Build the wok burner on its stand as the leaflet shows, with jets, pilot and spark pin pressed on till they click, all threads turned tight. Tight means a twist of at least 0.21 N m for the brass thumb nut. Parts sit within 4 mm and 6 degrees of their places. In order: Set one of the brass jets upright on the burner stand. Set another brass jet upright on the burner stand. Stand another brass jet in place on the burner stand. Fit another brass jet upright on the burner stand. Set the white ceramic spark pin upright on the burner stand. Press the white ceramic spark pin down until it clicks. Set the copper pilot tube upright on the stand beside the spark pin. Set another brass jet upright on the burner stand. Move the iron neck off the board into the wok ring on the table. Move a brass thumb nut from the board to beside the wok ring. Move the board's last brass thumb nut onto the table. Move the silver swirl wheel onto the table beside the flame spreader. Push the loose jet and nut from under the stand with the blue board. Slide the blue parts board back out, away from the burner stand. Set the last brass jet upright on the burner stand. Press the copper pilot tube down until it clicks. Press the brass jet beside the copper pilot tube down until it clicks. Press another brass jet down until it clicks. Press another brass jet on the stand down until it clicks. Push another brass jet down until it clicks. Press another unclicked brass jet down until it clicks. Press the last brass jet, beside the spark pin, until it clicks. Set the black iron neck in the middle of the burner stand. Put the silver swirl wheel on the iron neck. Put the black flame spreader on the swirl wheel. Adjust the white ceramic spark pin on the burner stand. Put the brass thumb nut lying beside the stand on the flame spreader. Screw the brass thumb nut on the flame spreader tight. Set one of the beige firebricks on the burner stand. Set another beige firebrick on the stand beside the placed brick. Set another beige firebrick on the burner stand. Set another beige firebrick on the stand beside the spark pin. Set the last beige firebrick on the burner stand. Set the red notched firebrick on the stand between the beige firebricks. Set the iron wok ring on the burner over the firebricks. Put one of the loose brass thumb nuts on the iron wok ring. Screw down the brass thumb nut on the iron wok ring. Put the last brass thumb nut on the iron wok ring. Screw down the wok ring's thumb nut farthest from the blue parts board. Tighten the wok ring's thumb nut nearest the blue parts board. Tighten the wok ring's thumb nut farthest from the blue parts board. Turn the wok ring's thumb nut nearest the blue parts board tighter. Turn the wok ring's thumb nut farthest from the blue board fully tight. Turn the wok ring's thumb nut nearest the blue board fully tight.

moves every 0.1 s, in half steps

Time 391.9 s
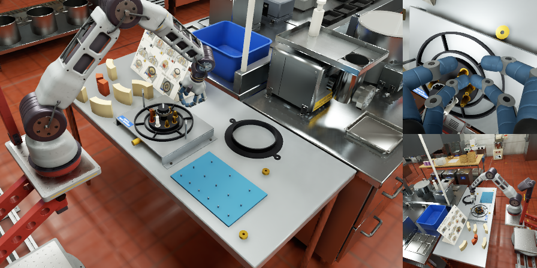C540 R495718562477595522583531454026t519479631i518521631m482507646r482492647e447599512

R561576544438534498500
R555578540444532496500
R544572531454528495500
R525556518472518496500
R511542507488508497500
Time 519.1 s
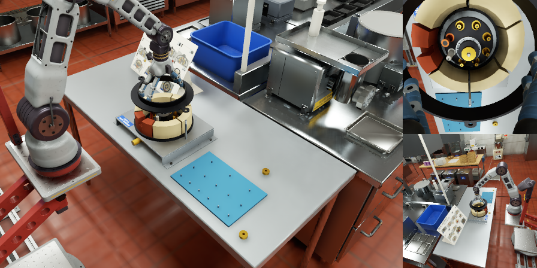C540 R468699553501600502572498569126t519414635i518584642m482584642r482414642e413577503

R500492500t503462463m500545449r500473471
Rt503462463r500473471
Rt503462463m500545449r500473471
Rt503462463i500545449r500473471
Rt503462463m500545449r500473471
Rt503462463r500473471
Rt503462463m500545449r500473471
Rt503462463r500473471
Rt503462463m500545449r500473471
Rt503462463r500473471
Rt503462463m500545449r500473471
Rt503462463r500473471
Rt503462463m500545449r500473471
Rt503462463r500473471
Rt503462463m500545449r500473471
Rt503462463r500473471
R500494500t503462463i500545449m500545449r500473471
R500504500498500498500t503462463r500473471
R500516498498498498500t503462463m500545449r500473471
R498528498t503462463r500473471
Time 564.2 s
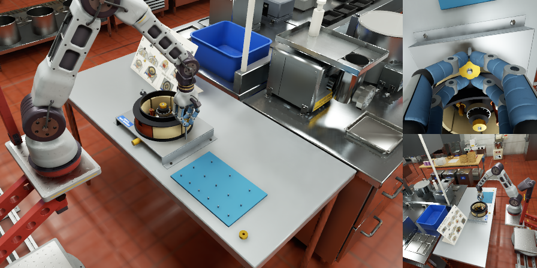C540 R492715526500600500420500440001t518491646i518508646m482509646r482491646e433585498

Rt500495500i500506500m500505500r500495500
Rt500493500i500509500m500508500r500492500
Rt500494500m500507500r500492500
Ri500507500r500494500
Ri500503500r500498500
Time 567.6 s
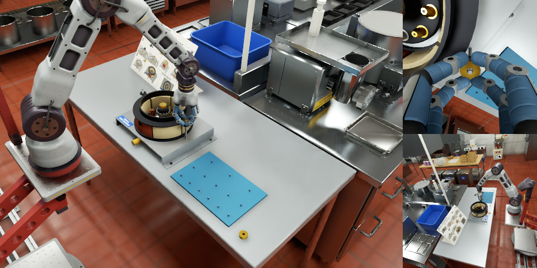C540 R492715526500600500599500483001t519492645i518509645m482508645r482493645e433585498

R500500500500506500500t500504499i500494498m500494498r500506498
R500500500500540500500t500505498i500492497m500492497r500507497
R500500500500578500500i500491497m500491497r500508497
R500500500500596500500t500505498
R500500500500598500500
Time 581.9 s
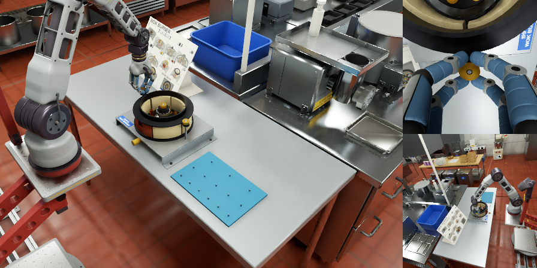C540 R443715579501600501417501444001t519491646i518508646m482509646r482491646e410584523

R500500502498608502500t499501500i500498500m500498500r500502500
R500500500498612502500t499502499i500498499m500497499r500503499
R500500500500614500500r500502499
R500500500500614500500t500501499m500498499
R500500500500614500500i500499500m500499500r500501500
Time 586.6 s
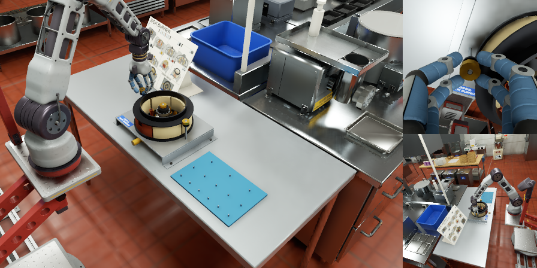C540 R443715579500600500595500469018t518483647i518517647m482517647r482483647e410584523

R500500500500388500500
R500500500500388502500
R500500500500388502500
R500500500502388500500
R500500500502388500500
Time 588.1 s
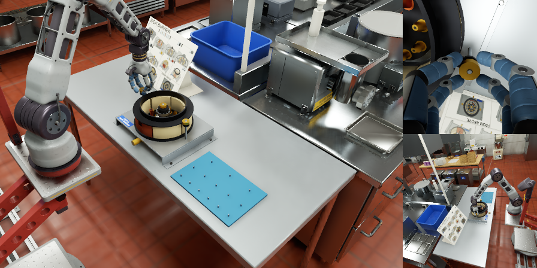C540 R443715579500600500406500535018t518483647i518517647m482517647r482483647e410584523

R500500500500388500500
R500500500500388500500
R500500500500414500500
R500500500500458500500
R500500500500488500500
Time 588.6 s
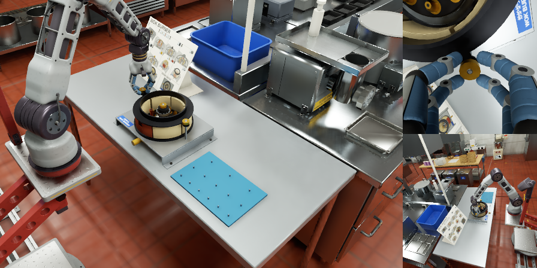C540 R443715579500600500406500466018t518483647i518517647m482517647r482483647e410584523

hold
hold
Rt500504500i500497500m500496500r500504500
Rt500506500i500495500m500495500r500505500
Rt500506500i500495500m500495500r500505500
Rt500502500i500498500m500498500r500502500
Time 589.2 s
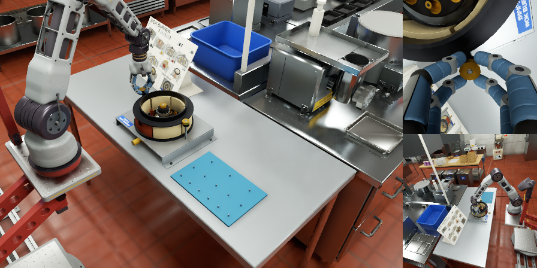C540 R443715579500600500406500466009t518488647i518513647m482512647r482488647e410584523

Rt500504498i500494498m500494498r500506498
Rt500507497i500491496m500491496r500510496
Rt500505498i500493497m500493497r500507497
Rt500505498i500493497m500494497r500506497
R500498500500524500500t500505498i500492497m500493498r500506498
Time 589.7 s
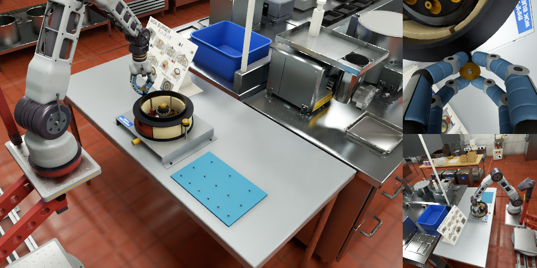C540 R443715579500600500406500467003t518491646i518510645m482508645r482492645e410584523

R500498500500568500500t500506497i500491496m500493497r500506497
R500498500500600500500i500491497m500492497r500507498
R500498500500612500500t500506498i500493498m500493497r500506498
R500498500500614500500
R500498500500612500500i500493497m500492497r500507497
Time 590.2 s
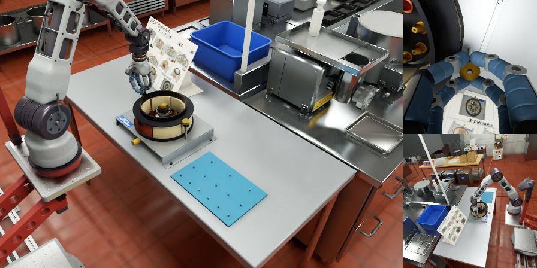C540 R443715579500600500417500556000t519493646i518508645m482507645r482493645e410584523

R500498500500612500500
R500500500500612500500t499503498i500496498m500494498r500505498
R500500500500612500500t499502499i500498499m500496498r500503499
R500498500500612500500t499501500i500499500m500498499r500501500
R500498500500614500500i501500500
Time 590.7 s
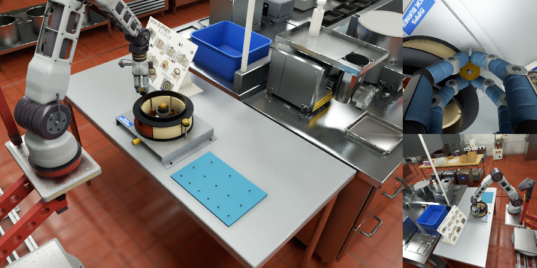C540 R443715579500600500506500600001t519492646i518509646m482508646r482492646e410584523

R500500500500614500500t500501500m500499500r501500500
R500500500500612500500i500501500
R500500500500612500500r500499500
R498500500500612500500m500499499
R498500500500612500500t499500500
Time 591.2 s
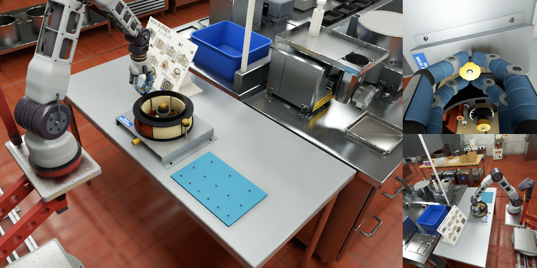C540 R443715579500600500589500546002t519492646i518510646m482508646r482492646e410584523

R500500500500612500500i500499500m500501500
R500500500500612500500i500499500m500499500r500501500
R500500500500614500500r500500501
R500500500500614500500m500499500
R500500500500612500500r500499500
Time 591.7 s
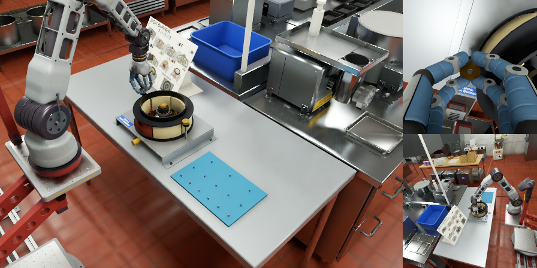C540 R443715579500600500585500447002t518492646i518509646m482509646r482492646e410584523

R500500500500612500500i500501500
R500500500500612500500
R500500500500612500500
R500500500500612500500
R500500500498612500500
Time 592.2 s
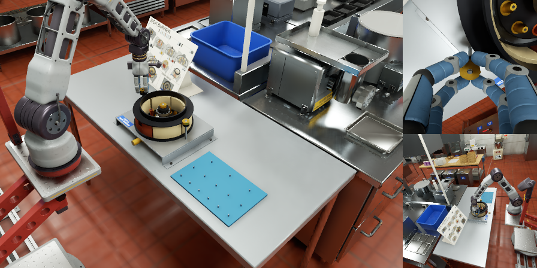C540 R443715579500600500508500400002t518492646i518510646m482509646r482492646e410584523

R500500500498588500500
R500500500500544500500
hold
R500500500500502500500
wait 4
Rt500499500m500501500
Ri500501500r500499500
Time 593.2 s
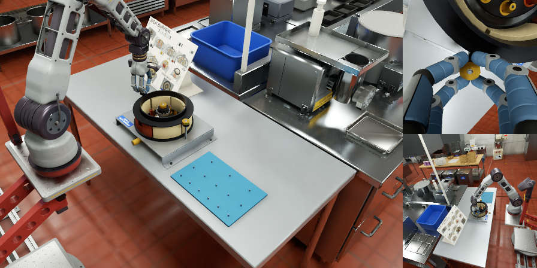C540 R443715579500600500468500405003t519491646i518510646m482509646r482492646e410584523

Rt500498500i500502500m500502500r500498500
Rt500498500i500503500m500502500r500497500
Rt500494500i500507500m500506500r500493500
Rt500492500i500509501m500508500r500491501
Rt500494500i500510501r500490501
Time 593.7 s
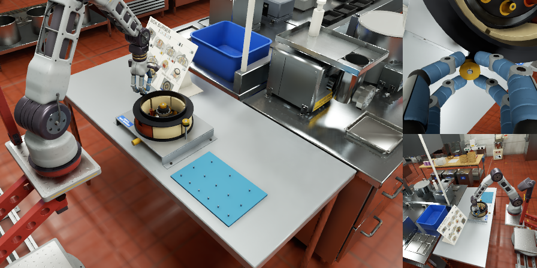C540 R443715579500600500468500405015t519485646i518516646m482514646r482486646e410584523

Ri500504501m500503501r500495501
Rt499500500i500499500r500499500
Rt500501500i500497500r500502500
R500500500500474500500
R500500500500428500500
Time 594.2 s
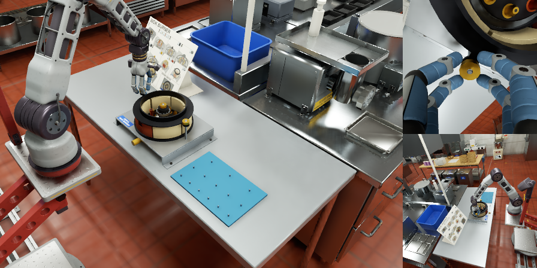C540 R443715579500600500475500403019t518483646i518518646m482517647r482482646e410584523

R500500500500396500500
R500500500500386500500
R500500500500384500500
R500500500500384500500
R500500500500384502500
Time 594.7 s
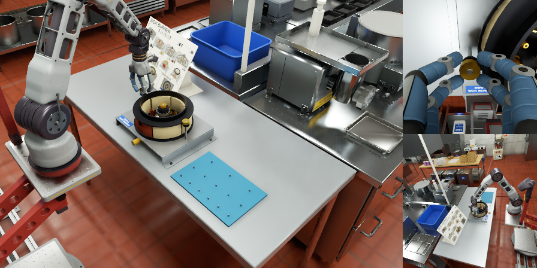C540 R443715579501600500569499428018t519483646i518517646m482517647r482483646e410584523

R500500500500384502500
R500500500502386500500
R500500500502386500500
R500500500500384500500
R500500500500384500500
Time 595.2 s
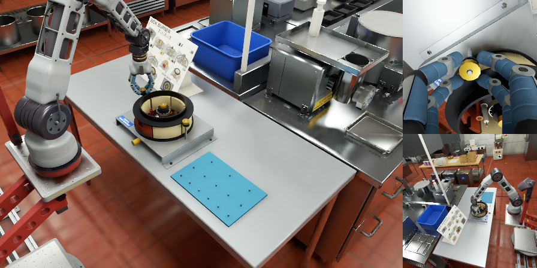C540 R443715579500600500593500536018t519483646i518517646m482517647r482483646e410584523

R500498500500384500500
R500500500500384500500
R500500500500384500500
R500500500500384500500
R500500500500384500500
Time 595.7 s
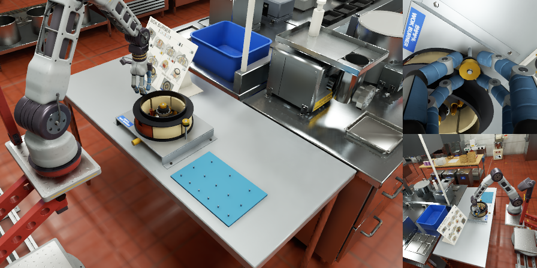C540 R443715579501600500514500599018t519483646i518517646m482517647r482483646e410584523

R500500500500384500500
R500500500500384500500
R500500500500384500500
R500500500500384500500
R500500500500384500500
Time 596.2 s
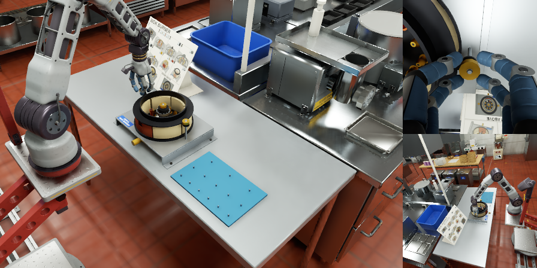C540 R443715579500600500420500559018t519483646i518517646m482517647r482483646e410584523

R500500500500384500500
R500500500500384500500
R500500500500384500500
R500500500500384500500
R500500500500410500500
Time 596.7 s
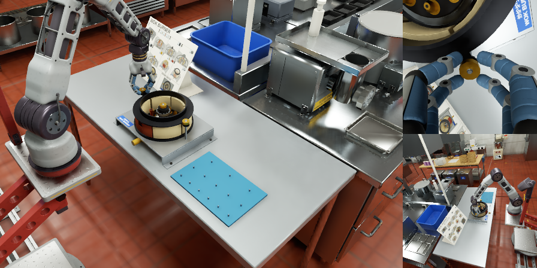C540 R443715579500600500408500460018t519483646i518517646m482517647r482483646e410584523

R500500500500456500500
R500500500500488500500
hold
hold
Rt500503500i500497500m500495499r500503500
Rt500504500i500495500m500494499r500505500
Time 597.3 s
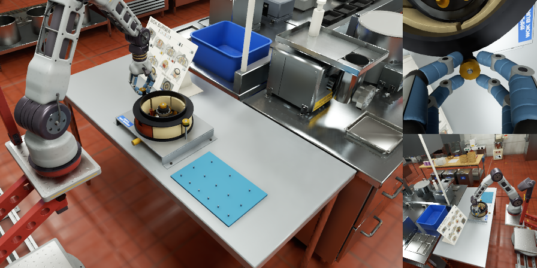C540 R443715579500600500413500450016t519485646i518516646m482515647r482484647e410584523

Rt500504500m500494500
Rt500504500i500495500r500505500
Rt500502499i500496499m500497499r500504499
Rt500506497i500491496m500491496r500509496
Rt500506498i500491496m500490496r500509496
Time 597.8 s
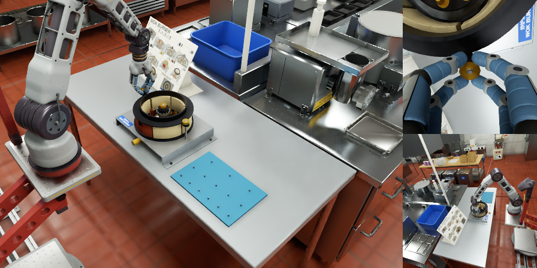C540 R443715579500600500413500450003t519491645i518509645m482508645r482492645e410584523

Rt500507498i500490496m500491496r500509496
Rm500492497r500508497
Ri500492497m500492497
R500500500500526500500t500505498i500492497r500508497
R500500500500572500500
R500500500500604500500t499504499i500494498m500493497r500506498
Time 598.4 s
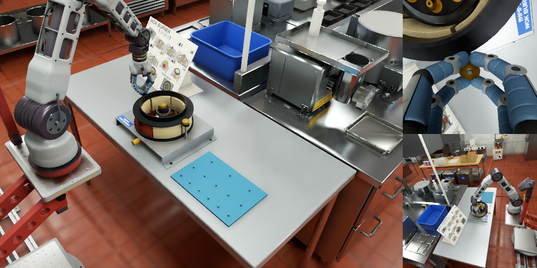C540 R443715579500600500407500463000t519493645i518507645m482507645r482493645e410584523

R500500500500614500500t499503499i500495498m500494498r500505498
R500500500498616500500
R500500500498616500500t500502499i500496499m500496498r500504499
R500500500500616500500i500497499m500497498r500503499
R500500500500616500500t500501500i500499500m500498499r500502500
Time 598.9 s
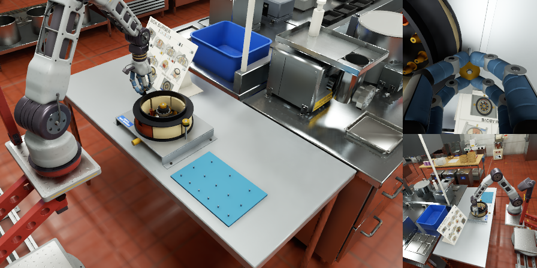C540 R443715579500600500429500570000t519492646i518507645m482507645r482493645e410584523

R500500500500616500500t499500500m500499500r500501500
R500500500500616500500i500499500m500499500
R500500500500616500500i500500501r500501500
R500500500500616500500m500499500r500499500
R500500500500616500500t499500500
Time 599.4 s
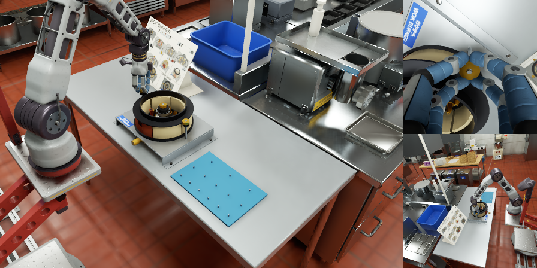C540 R443715579500600500527500596000t519491646i518508646m482508646r482492646e410584523

R500500500500616500500m500499500
R498502500500616500500i500501500m500500499
R498502500500616500500m500501500
R498500500500616500500
R500500500500616500500
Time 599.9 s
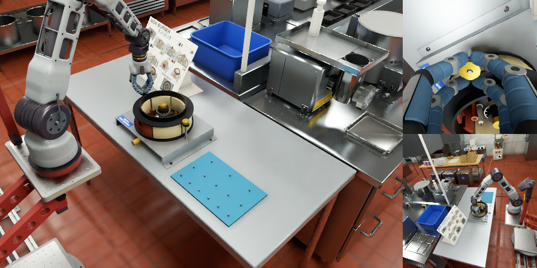C540 R443715579500600500597500523001t518491646i518508646m482509646r482492645e410584523

R500500500500616500500
R500500500500618500500
R500500500500618500500
R500500500500616500500
R500500500500616500500
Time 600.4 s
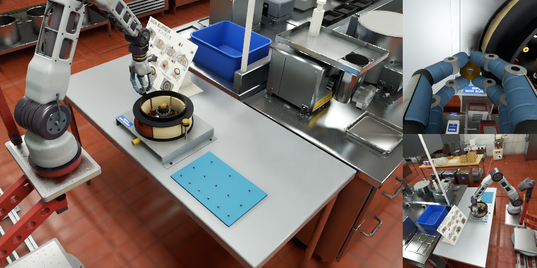C540 R443715579500600500567500425001t518491646i518508646m482509646r482492645e410584523

R500500500500616500500
R500500500500616500500
R500500500500616500500
R500500500500590500500
R500500500500546500500
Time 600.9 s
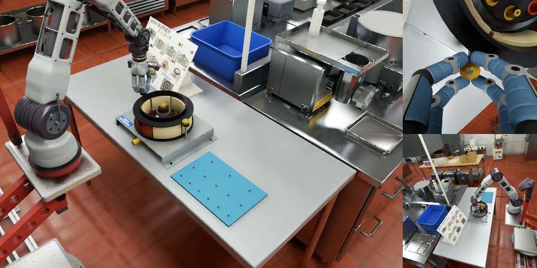C540 R443715579501600500473501404002t518491646i518508646m482509646r482492645e410584523

hold
hold
hold
Rt500499500i500501500r500499501
Rt500496500i500504500m500503500r500495501
Rt500493500i500507500m500507500r500492501
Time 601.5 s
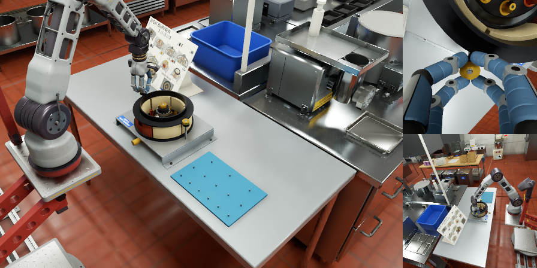C540 R443715579501600500468500405003t518490646i518509646m482510646r482492646e410584523

Rt500493501i500508501m500507501r500492501
Ri500507501m500506501r500493501
Rt500498500
Ri500501500r500499500
hold
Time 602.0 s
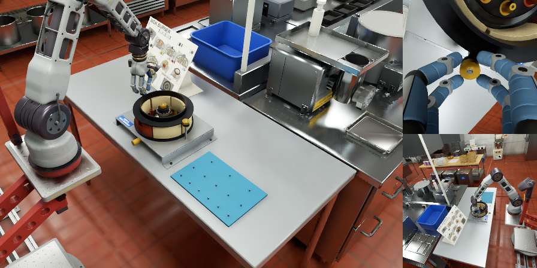C540 R443715579501600500468501405018t518483646i518517647m482517647r482483647e410584523

R500500500500474502500
R500500500500430502500
R500500500500398500500
R500500500500388498500
R500500500500386500500
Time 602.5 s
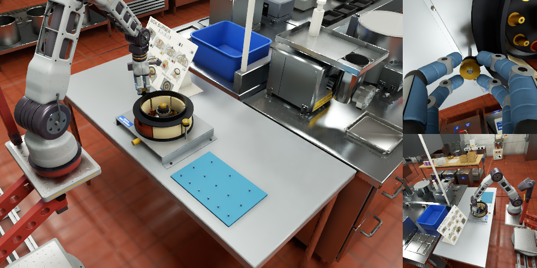C540 R443715579500600500541500409018t518483646i518517647m482517647r482483647e410584523

R500500500500386500500
R500500500500386500500
R498500500500386500500
R500500500500386502500
R500500500500386502500
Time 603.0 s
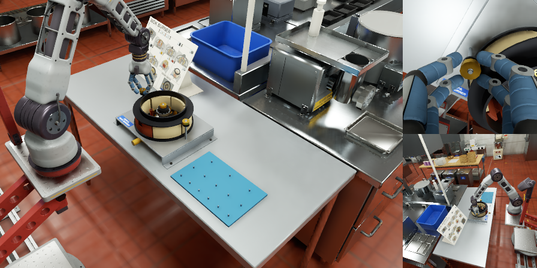C540 R443715579500600500600500491018t518483646i518517647m482517647r482483647e410584523

R500500500502386500500
R500500500502386500500
R500500500500386500500
R500500500500386500500
R500500500500386500500
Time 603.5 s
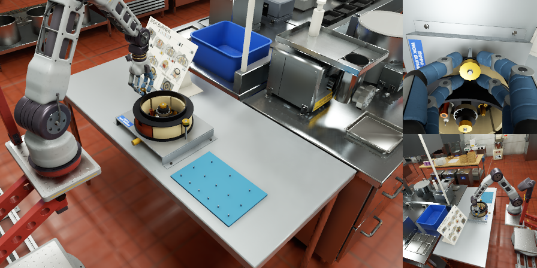C540 R443715579500600500557500582018t518483646i518517647m482517647r482483647e410584523

R500500500500386500500
R500500500500386500500
R500500500500386500500
R500500500500386500500
R500500500500386500500
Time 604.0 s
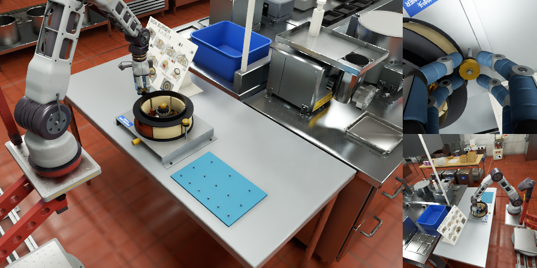C540 R443715579500600500457500590018t518483646i518517647m482517647r482483647e410584523

R500500500500386500500
R500500500500386500500
R500500500500386500500
R500500500500386500500
R500500500500386500500
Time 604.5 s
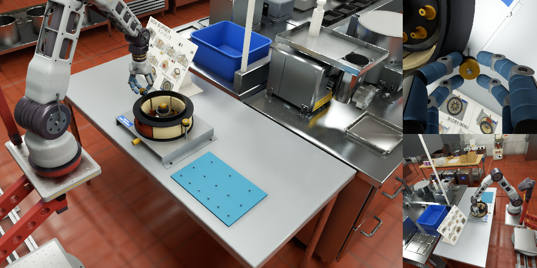C540 R443715579500600500402500518018t518483646i518517647m482517647r482483647e410584523

R500500500500386500500
R500500500500410500500
R500500500500456500500
hold
hold
R500500500500500500500t500501500i500498500m500498500r500502500
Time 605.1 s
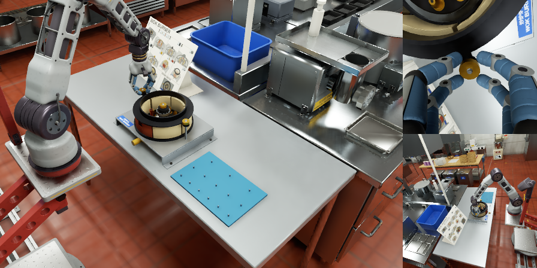C540 R443715579500600500409500458018t518483646i518517647m482517647r482483647e410584523

Rt500504500i500495500m500494500r500506500
Ri500495500
Rt500504500i500495500m500495500r500505500
Rt500501500i500498499m500498499r500502499
Rt500504498i500493497m500493497r500507497
